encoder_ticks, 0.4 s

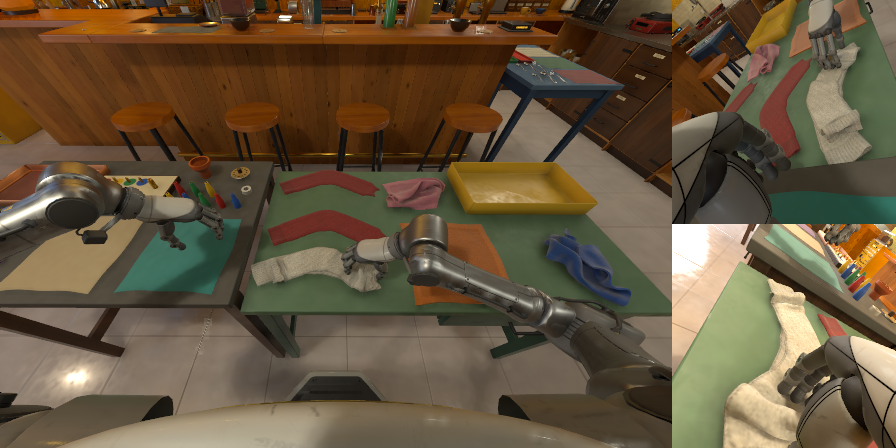R joints 24 45 -49 136 48 -68 2, 433 -79 817, 1 3 -100, 31 95 3, 71, tips 12 8 134, 25 94 136, 7 94 135, -12 95 132. L joints 7 83 -9 134 92 -57 -16, 460 343 940, 0 0 -100, -50 87 0, 69, tips 12 -8 134, 25 -94 135, 7 -93 135, -11 -94 131. Torso joints 703. Base. Head 0 50. Camera 129 2 1397, 64 0 -77, 0 -100 0
2318,2555,1495,3596,2594,1273,2075,71,12,8,134,25,94,136,7,94,135,-12,95,132,2123,2988,1947,3571,3100,1396,1862,69,12,-8,134,25,-94,135,7,-93,135,-11,-94,131,703,0,0,2048,2047,2616

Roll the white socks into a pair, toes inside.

2323,2548,1490,3589,2592,1267,2078,59,12,15,134,25,90,135,7,91,135,-12,87,132,2124,2988,1947,3571,3101,1395,1862,69,11,-8,134,25,-94,135,7,-93,135,-11,-95,131,702,0,0,2048,2047,2616
